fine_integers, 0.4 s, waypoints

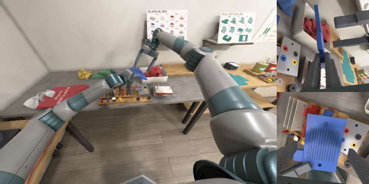R 795 -274 260, 4 45 -89, 0 -89 -45, 120. L 727 -219 230, 58 -74 -35, -4 -45 89, 10. Base. Head -18 41. Camera 138 -28 611, 72 -24 -66, -31 -95 0
79453,-27363,25966,-26708,46,-484,11986,72664,-21925,22988,19518,3478,6417,971,0,0,0,-3192,7120

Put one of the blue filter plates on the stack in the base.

79403,-25664,22683,-26802,22,-529,11986,72650,-21964,23019,19494,3455,6448,31,-9,3,2,-3187,7119
